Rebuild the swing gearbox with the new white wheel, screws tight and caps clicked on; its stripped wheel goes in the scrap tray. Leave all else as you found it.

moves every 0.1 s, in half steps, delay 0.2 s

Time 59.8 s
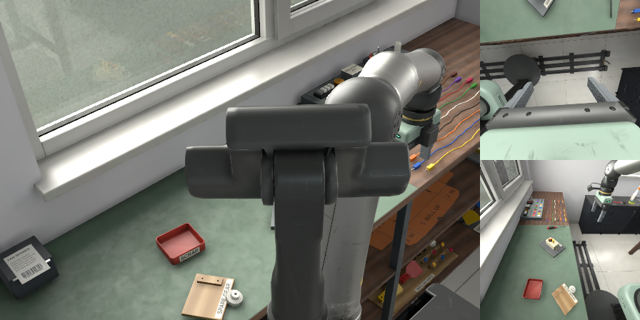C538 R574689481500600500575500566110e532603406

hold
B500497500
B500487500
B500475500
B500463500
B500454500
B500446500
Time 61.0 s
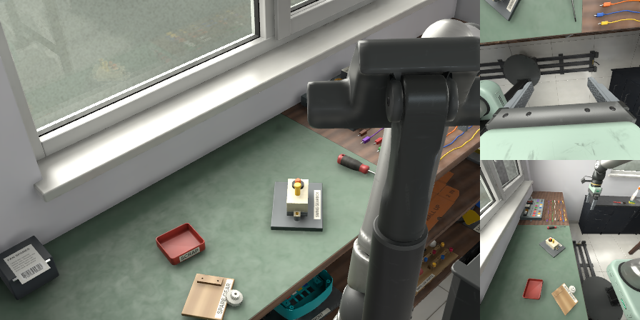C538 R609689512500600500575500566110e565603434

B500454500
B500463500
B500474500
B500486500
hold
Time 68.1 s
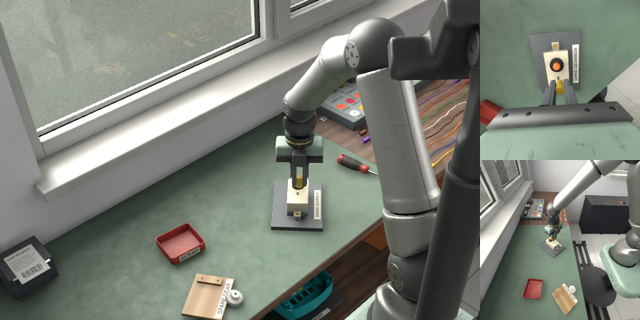C538 R525732524500600500599500489015e550610464

R564542476e528502510
R571554473
R561560475
R548560480
R530550488
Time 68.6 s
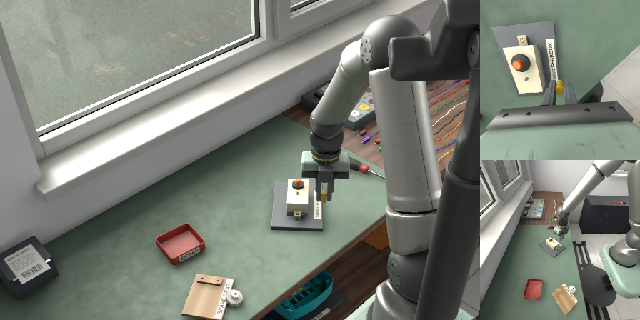C538 R541744518500600500599500489015e556611468

R515538494
R506526498
R500516500
R498506501
hold
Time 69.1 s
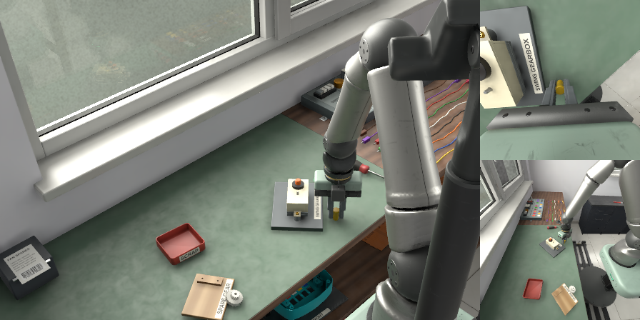C538 R545753516501600500599500489015e556615474

hold
R500500500
hold
hold
hold
R500500500500500500516
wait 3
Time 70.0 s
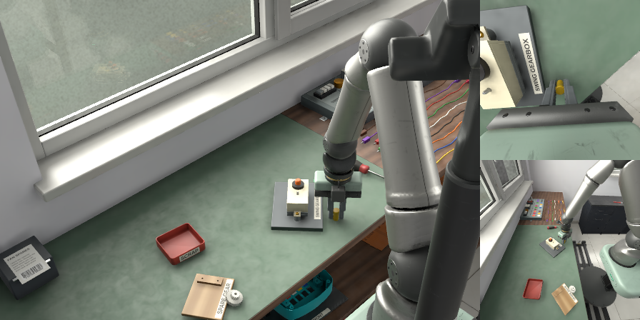C538 R545753516500600500599500489031e556615474

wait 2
R498492501
R498482501
R497466499
R496454502
R485446511
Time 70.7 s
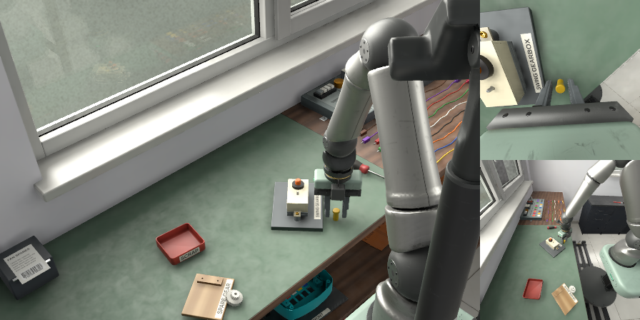C538 R545749516500600500599500489031e557613471

R471446523498500501497
R451446540
R439448551500500500500
R434458551
R439470547
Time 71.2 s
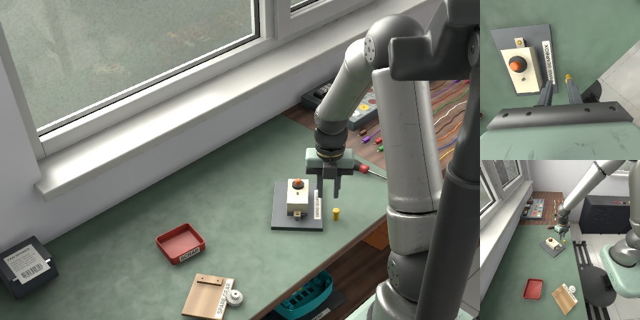C538 R535734524500600500599500489028e554610465

R453488539
R468504526
R481514517
R490516508
R499510503
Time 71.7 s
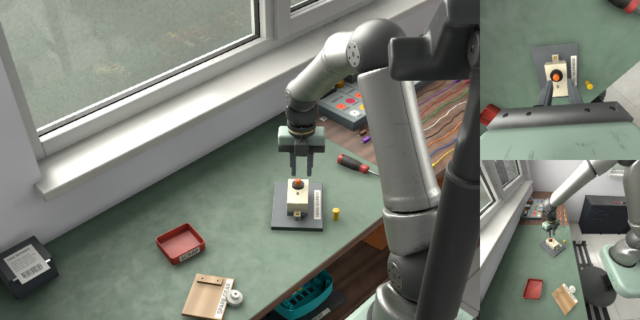C538 R523732533500600500599500489028e549614470

hold
hold
R500500500
R500502500
R499506498
R499514498
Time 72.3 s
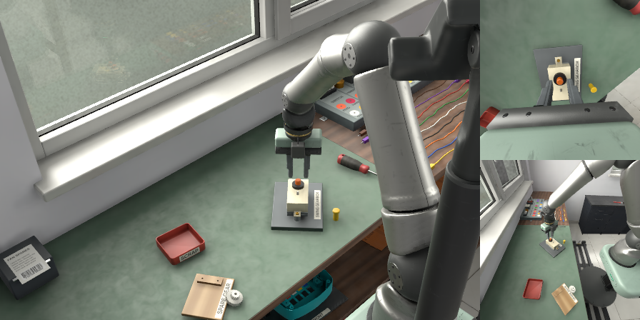C538 R523733533500600500599500489028e549614471

R500520500
R500524500
R499520498
R500514500
R500508500
